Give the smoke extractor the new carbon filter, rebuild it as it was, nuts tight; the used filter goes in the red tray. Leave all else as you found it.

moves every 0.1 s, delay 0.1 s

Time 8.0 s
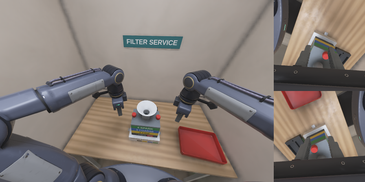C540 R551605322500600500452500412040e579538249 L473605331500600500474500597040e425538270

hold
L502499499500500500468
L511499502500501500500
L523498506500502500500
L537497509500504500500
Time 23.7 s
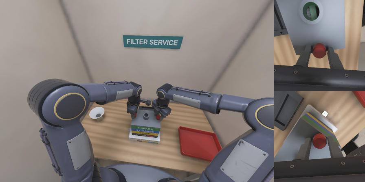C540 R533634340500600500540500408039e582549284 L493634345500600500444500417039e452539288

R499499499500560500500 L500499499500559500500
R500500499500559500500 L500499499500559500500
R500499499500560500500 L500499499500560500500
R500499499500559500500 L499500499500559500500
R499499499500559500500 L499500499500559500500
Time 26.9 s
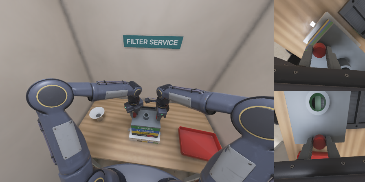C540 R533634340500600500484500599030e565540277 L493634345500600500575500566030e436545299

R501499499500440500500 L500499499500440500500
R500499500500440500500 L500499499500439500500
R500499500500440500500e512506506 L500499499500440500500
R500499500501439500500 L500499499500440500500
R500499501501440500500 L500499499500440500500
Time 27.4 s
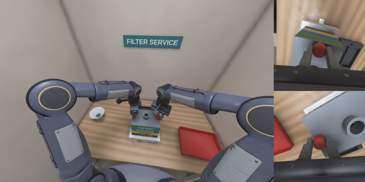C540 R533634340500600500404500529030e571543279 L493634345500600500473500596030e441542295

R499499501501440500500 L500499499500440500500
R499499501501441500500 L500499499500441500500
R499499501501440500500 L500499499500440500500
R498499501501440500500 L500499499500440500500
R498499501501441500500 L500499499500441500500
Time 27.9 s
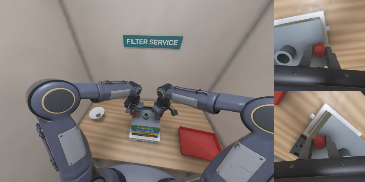C540 R534634340500600500432500426030e576545282 L492634345500600500401500517030e446540292

R498499500501439500500e512508507 L500499499500440500500
R497499500501441500500 L500499499500441500500
R497499500501440501500 L500499499500440500500
R497499499501439501500 L500499499500440500500
R497499499500440500500 L500499499500441500500
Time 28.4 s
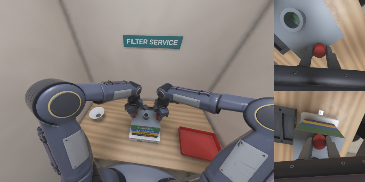C540 R534634340500600500538500408030e582549284 L492634345500600500443500418030e451539288

R497499499500441501500 L500499499500441500500
R497499498500442501500 L500499499500442500500
R498499498500449501500 L500499499500450500500
R498499498500461500510 L500499499500461500510
R498499498500477500509 L500499499500476500509
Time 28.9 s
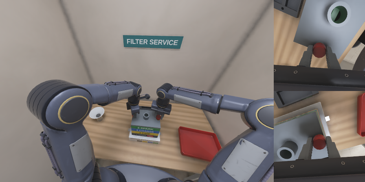C540 R533634340501600500598499478030e587553287 L492634344500600500535500406030e457538285

R498499498500490501500 L500499499500490500500
R499499498
hold
hold
hold
hold
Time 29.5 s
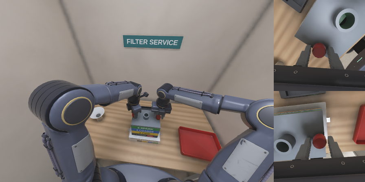C540 R533634340500600500599500487039e587554287 L493634345500600500543500410039e458538285

hold
R499499499500525500500e497498500 L500500499500525500500
R499499499500550500500 L500500499500550500500
R499499499500558500500 L499499499500558500500
R500499499500560500500 L499499499500560500500
R500499499500560500500 L500499499500560500500
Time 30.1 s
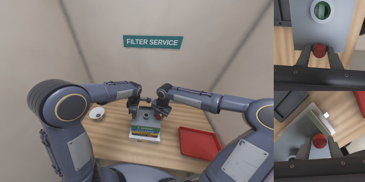C540 R533634340500600500559500419039e583550285 L493634345500600500464500407039e453538288

R500499499500560500500 L500499499500560500500
R499500499500559500500 L499499499500559500500
R500500499500560500500 L499500499500560500500
R500499499500559500500 L500500499500559500500
R500499499500560500500 L500499499499560500500
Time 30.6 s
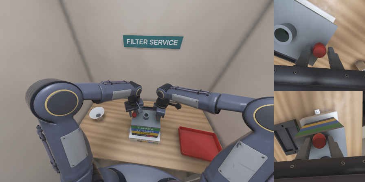C540 R533634340500600500452500412039e577546282 L493634345500600501400500493039e447540291

R499499499500559500500 L500499499500559500500
R499499499500560500500e493497498 L500500499500560500500
R500499499500560500500 L500500499500560500500
R500499499500559500500 L500499499500559500500
R500499499500559500500 L499499499500559500500
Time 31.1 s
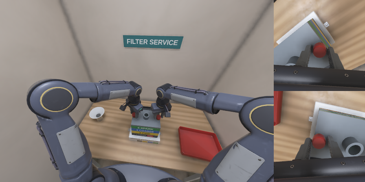C540 R533634340500600500400500505039e572543280 L493634345500600500450500587039e442542295

R500500499500560500500 L499500499500560500500
R500500499500560500500 L500500499500560500500
R500499499501561500500 L500499499500560500500
R500499499501560500500 L500499499500560500500
R500499499500560500500 L500499499500561500500
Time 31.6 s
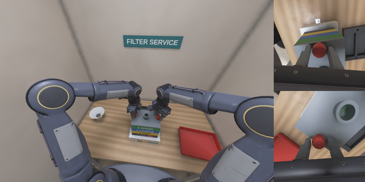C540 R533634340500600500461500592039e567541278 L493634345500600500557500582039e437545299

R500500499500559501500 L500500499500559500500
R500500499500558500500 L500500499500557500500
R500499499500551500500 L500499498500551500500
R499499499501538500485 L500499499500539500485
R500499499501522500500 L500500499500523500500
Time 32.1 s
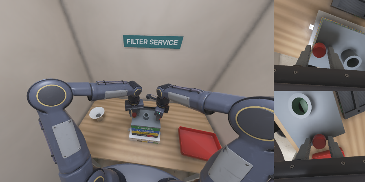C540 R533634340500600500554500584039e562539276 L493634344500600500600500500039e433548302

R500499499500509500500 L500500499500509500500
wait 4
R500500498500500500492 L500499499500500500492
hold
hold
R500500498500475500500 L500499499500475500500
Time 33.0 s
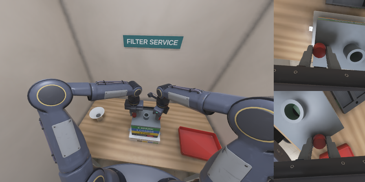C540 R533634340500600500560500580031e561539276 L493634344499600500600501492030e433548302

R500500498500450500500 L500499499501450500500
R500500499500441500500e513505506 L500499499501442500500
R500500499500441500500 L500499499500441500500
R500500499500441500500 L500499499501440500500
R500499499500440500500 L500499499501440500500
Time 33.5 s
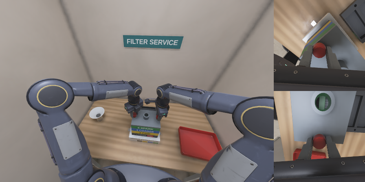C540 R533634340500600500473500596031e567541278 L493634345500600500566500575030e437545299

R500499500500441500500 L500499499501441500500
R500499500500440500500 L500499499501440500500
R500499500500439500500 L500499499501439500500
R499499500501440500500 L500499499501440500500
R499499500501440500500 L500499499501440500500
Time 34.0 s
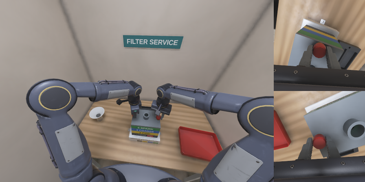C540 R533633340500600500402500517031e572543279 L493634345500600500461500592030e442542295

R499499500501440500500 L500499499501441500500
R499499500501440500500e512507507 L500499499501440500500
R498499500501440500500 L500499499501440501500
R498499500501440500500 L500499499500440501500
R498499500501440500500 L500499499500441500500
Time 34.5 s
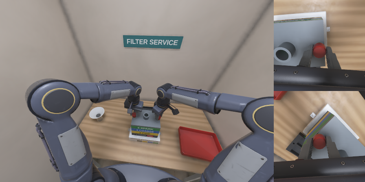C540 R533634340500600500442500418031e578546282 L492634345500600500400500505030e446540291

R498499500501440500500 L500499499500441501500
R498499500500440500500 L500499499500440501500
R498499499500440500500 L500499499500440500500
R498499499500439500500 L500499499500439500500
R498499499500440500500 L500499499500440500500
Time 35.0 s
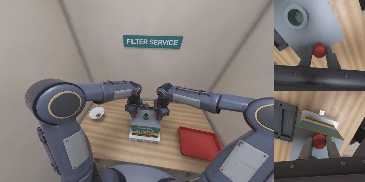C540 R533633340501600500548500413031e583550285 L492634344500600500452500412030e452538287

R498499498500442501500e513511508 L500499499500442500500
R498499498500449501500 L500499499500449500500
R498499498500460500510 L500499499500461500510
R498499498500477500508 L500499499500477500509
R498499498500491501500 L500499499500490500500
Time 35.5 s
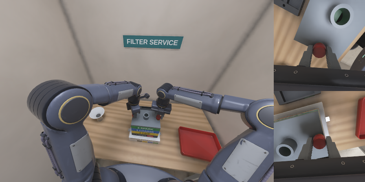C540 R533634340501600500599500483031e588554288 L492634344500600500539500408030e458538285

hold
hold
R500499499500500500500
hold
hold
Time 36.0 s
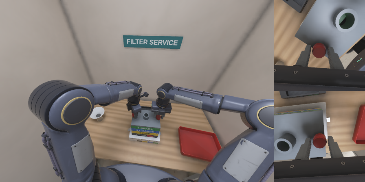C540 R533633340500600500599500488039e588554288 L493634345500600500543500410039e458538285

hold
R499499499500525500500 L499499499500525500500
R499500499500550500500 L499499499500550500500
R499499499500560500500 L499499499500560500500
R500499499500560500500 L500500499500560500500
R500499499500560500500 L500500499500560500500
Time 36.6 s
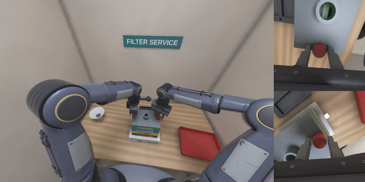C540 R533633340500600500568500427039e583550285 L493634345500600500475500403039e453538288

R500499499500561500500 L500499499500560500500
R499499499500559500500 L499499499500559500500
R500500499500559500500e492496497 L499499499500560500500
R500500499500560500500 L500500499500560500500
R500500499500561500500 L500500499500560500500
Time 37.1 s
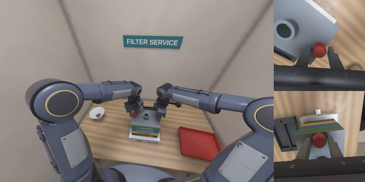C540 R533633340500600500464500407039e578546282 L493633345500600500402500481039e447540291

R499499499500561500500 L500499499500560500500
R499499499500560500500 L500499499500561500500
R500499499500559500500 L500499499500560500500
R500499499500559500500 L499500499500559501500
R500499499500559500500 L499500499500559501500
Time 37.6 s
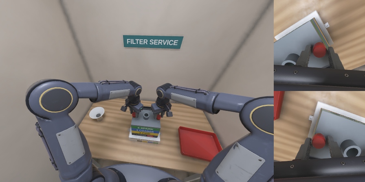C540 R533633340500600500400500493039e572543280 L493633345500600500440500580039e442542295

R500500499500560500500 L500500499500560500500
R500500499500560500500 L500499499500560500500
R500499499500561500500 L500499499500561500500
R499499499501561500500 L500499499500560500500
R499500499501560500500e493498498 L500500499500559500500
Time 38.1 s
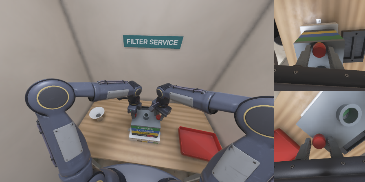C540 R533633340500600500451500587039e566541277 L493633345500600500547500588039e437544298

R500500499500559500500 L500500499500560500500
R501499499500558500500 L500499499500559500500
R500499499500550500500 L500499499500550500500
R499499499500538500485 L500499499500538500485
R500500499500523500500 L500500499500523500500
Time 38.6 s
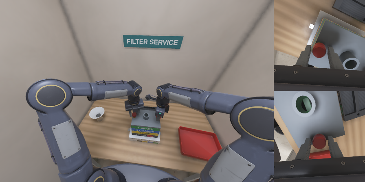C540 R533633340500600500548500588039e562539276 L493633345500600500600500506039e433547302

R500500499500510500500 L500500499500509500500
L500499498500502500500
L500499498
hold
R500499499501500500493 L500499498500500500492
R500499499501500500504
hold
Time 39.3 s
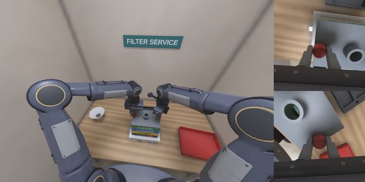C540 R533633340500600500561500579030e562539276 L493634344500600500600500492031e433548302

hold
R500499499500475500500 L500499498500475500500
R500499499500450500500 L500499498500450500500
R500499499500440500500 L500499498500440500500
R500499499500440500500 L500499498500440500500
R500499499500439500500 L500499498500439500500
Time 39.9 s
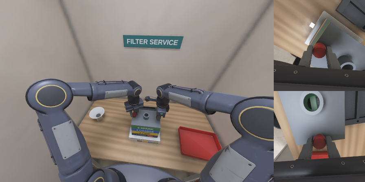C540 R533633340500600500496500600030e566540277 L493633345500600500582500557031e436545299

R500499499500439500500 L500499498500438500500
R500499499500441500500 L501499499500439500500
R500499500500441500500 L501499499500439500500
R500499500500440500500 L501499499500439500500
R499499500500440500500 L501499499500440500500
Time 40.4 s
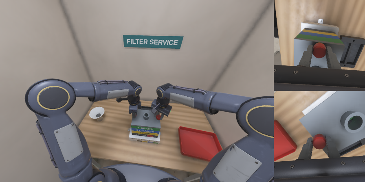C540 R533633340500600500408500540030e571542279 L492633345500600500484500599031e441542296

R499499500500439500500e513506506 L501499499500439500500
R499499500500441500500 L500499499500440500500
R499499500500440500500 L500499499500439500500
R499499500500440500500 L500499499500440500500
R498499500500439500500 L500499499500439500500
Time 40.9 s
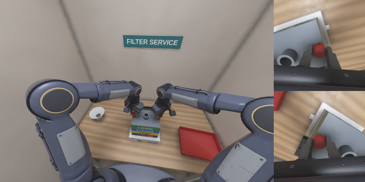C540 R533633340500600500425500434030e577545282 L492633345500600500404500528031e445540292

R498499500500440500500 L500499499500440500500
R498499499500439500500 L500499499500439500500
R498499499500439500500 L500499499500440500500
R498499499500439500500 L500499499500440500500
R498499499500440500500e513510508 L500499499500440500500
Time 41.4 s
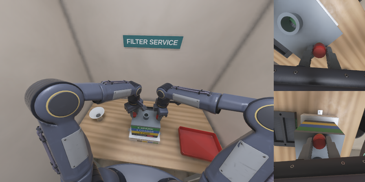C540 R533633340500600500528500404030e582549284 L492633344500600500434500425031e451539288

R498499499500441500500 L500499499500441500500
R498499498500441500500 L500499499500441500500
R498499498500450500500 L500499499500450500500
R498499498500460500510 L500499499500460500510
R499499498500478500509 L500499499500478500508
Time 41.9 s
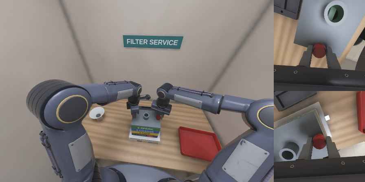C540 R533633340500600501596500474030e587554287 L493633344500600500530500405031e457538285

R499499498500491500500 L500499499500491500500
hold
hold
hold
hold
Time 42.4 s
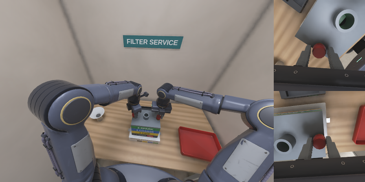C540 R533633340500600501599500488030e588554287 L493633344500600500543500410039e458538285

hold
hold
hold
L499499499
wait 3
R499499499500525500500 L499499499500525500500
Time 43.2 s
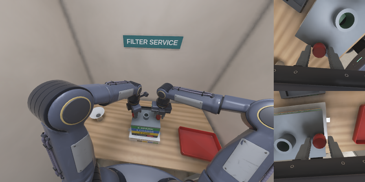C540 R533633340500600501599500487039e588554287 L493633345500600500543500410039e458538285

R499499499500550500500 L499499499500550500500
R499499499500558500500 L499500499500559500500
R500499499500560500500 L499500499500560500500
R500499499500561500500 L499499499500560500500
R500499499500560500500 L500499499500560500500
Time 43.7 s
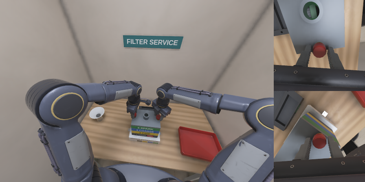C540 R533633340500600500539500408039e582549284 L492633345500600500444500417039e451539288

R499499499500559500500e492495497 L500500499500560500500
R500499499500561500500 L499500499500561500500
R500500499500561500500 L499499499500560500500
R499500499500560500500 L500499499500559500500
R499499499500560500500 L500499499500560500500
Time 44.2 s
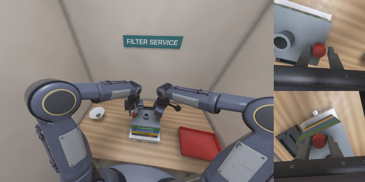C540 R533633340500600500434500425039e576545282 L492633345500600500401500515039e445540292

R500499499500559500500 L500499499500560500500
R500499499500560500500 L500500499500560500500
R500499499500560500500 L500500499500560500500
R500499499500559500500 L500500499500559500500
R500500499500559500500 L500499499500560500500
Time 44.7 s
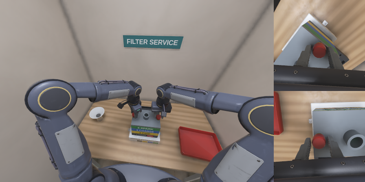C540 R533633340500600500404500527039e571542279 L493633345500600500471500596039e440542295

R500500499500559500500 L499499499500560500500
R500499499500560500500 L500499499500559500500
R499499499501560500500e493498498 L500500499500560500500
R500499499501560500500 L500500499500560500500
R501499499500559500500 L500499499501559500500
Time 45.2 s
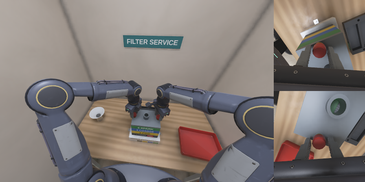C540 R533633340500600500483500598039e566541277 L492633345500600500574500567039e436545299

R500499499500558500500 L500499499501557500500
R499500499500551500500 L500500498500551500500
R499500499500539500485 L500500499500539500485
R500499499500522500500 L500499499500522500500
R500499499500509500500 L500499499500509500500
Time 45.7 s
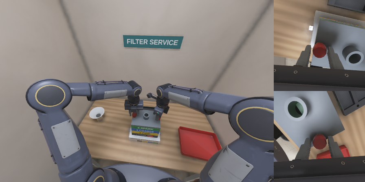C540 R533633340500600500559500581032e562539276 L492633344500600500600500494034e433548302

hold
hold
R500499498500500500493 L499499499500500500500
L499499499500500500494
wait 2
R500499498500477500500 L499499499500477500500
R500499498500454500500 L499499499500454500500
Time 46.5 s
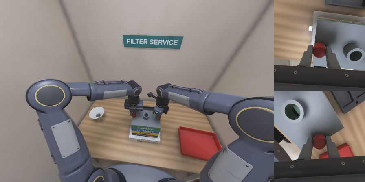C540 R533633340500600500558500582030e562539276 L493633344500600500600500495030e433547301

R500499498500445500500 L499499499500445500500
R500499499500445500500 L499499499500444500500
R500499499500443500500 L499499499500443500500
R500499499500444500500 L499498499500444500500
R500498499500446500500 L499498499500445500500
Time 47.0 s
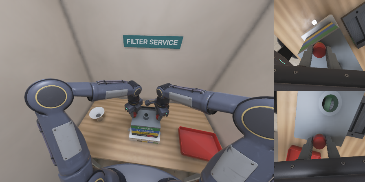C540 R533633340500600500460500592030e567541278 L492633345500600500557500582030e437544298

R500498500500444500500 L499498499500444500500
R500498500500444500500 L499498499500444500500
R500498500500446500500 L499498499500445501500
R500498500500446500500e511505505 L499498499500445500500
R499498500500444500500 L499498499500445500500
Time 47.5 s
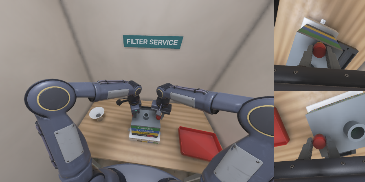C540 R533633340500600500401500514030e572543279 L492633345500600500458500591030e441542294

R499498500500444500500 L499498499500444500500
R499498500500444500500 L499498499500444500500
R499498500500444500500 L499498499500445500500
R498497500500445500500 L499497499500445500500
R498497500500445500500 L499497499500444500500
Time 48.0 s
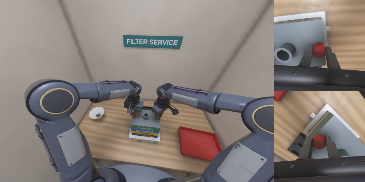C540 R533633340500600500439500421030e577546281 L492633345500600500400500510030e446540291

R498497500500445501500 L499497499500445500500
R498497499500445501500 L499497499500446500500
R498497499500444500500e512509507 L499497499500445500500
R498497499500445500500 L499497499500444500500
R498497499500445500500 L499497499500445500500
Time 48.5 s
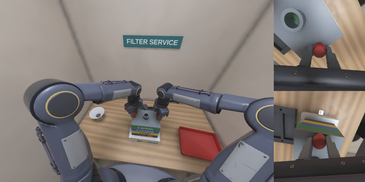C540 R533633340500600500537500407030e582549284 L492633344500600500441500419030e451538288

R498497498500445500500 L499497499500446500500
R498498498500449500500 L499497499500449500500
R499499499500468500500 L500499499500467500500
R499500499499489501500
R499500498
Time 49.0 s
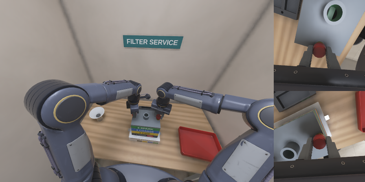C540 R533632340500600501592500461030e586552286 L492632345500600500517500402030e455538285

R499500498500500500500 L499500498500500500500
hold
hold
R499488498 L500487499
R499476498 L500474499
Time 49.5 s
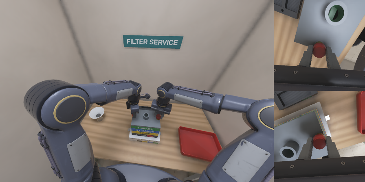C540 R533632340500600500592500462030e586552285 L492632344500600500517500402030e454537285

R499472498 L499460499
R502476498500501500500 L497454500500503500500
R516488493500505500500 L486459506500519500500
R531503488500511500500 L474472512500536501500
R537518485500519500500 L468487515500543500500
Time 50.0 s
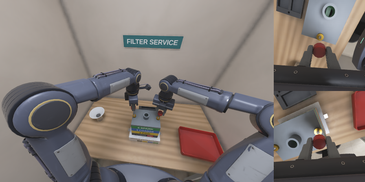C540 R538622338500600501590500457030e587548277 L488612346500600500498500400030e447536281

R538529485500526499500 L466501516500544500500
R532538487500528499500 L468514514500543500500
R526543490500528500500 L472522512500543501500
R521546491500529500500 L476527511500543501500
R517547492500529500500 L479530509500543500500
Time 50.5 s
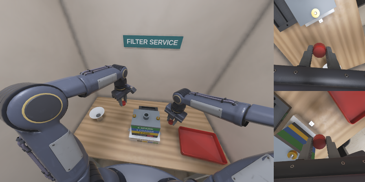C540 R555641332500600500559500419030e590548272 L472617354500600500426500433030e441538286

R513549494500529500500e508513520 L482532507500543500500
R510551495500529499500 L484534507501543500500
R508552496500529499500 L486535506501543500500
R505549498501528500500 L488535504500543500500
R502548498501523500500 L489536504500544500500
